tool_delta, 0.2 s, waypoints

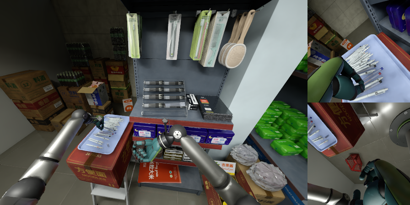R -100 440 294, -98 -9 -17, -9 100 -1, 14, tips 17 27 106, 17 68 107, 6 43 74, -10 40 66, -21 39 59. L -378 570 553, 1 100 -1, -12 -1 -99, 0, tips 15 -39 124, 17 -50 125, 6 -43 68, -10 -41 61, -22 -40 55. Camera 1473, 0 53 84, 100 0 0

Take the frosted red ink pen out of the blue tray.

R500500500500500500501t500500500i500500500m500500501r500500501l500500500 L512481529500500500500t501495498i501504499m500500500r500500500l500500500
